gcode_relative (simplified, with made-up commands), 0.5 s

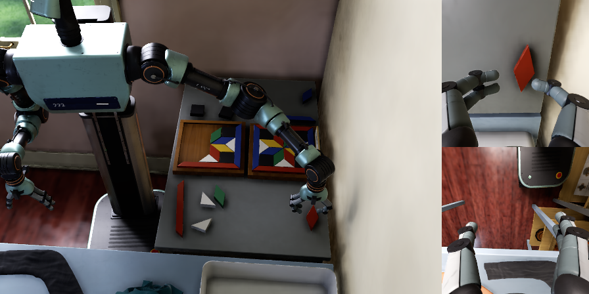R 262 -243 50, 0 0 -100, 0 100 0, 126, tips 0 -75 146, 12 74 147, -12 74 147. L 322 737 48, 0 -1 -100, 19 98 -1, 48, tips 0 34 130, 12 -32 131, -12 -32 131. Base. Camera 1190 419 1402, -66 1 -75, 3 100 -1

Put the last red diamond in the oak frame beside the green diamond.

T2 G91 G1 X0.5 Y3.0 Z-0.1 A0.1 B0.2 C-0.7 S48.6
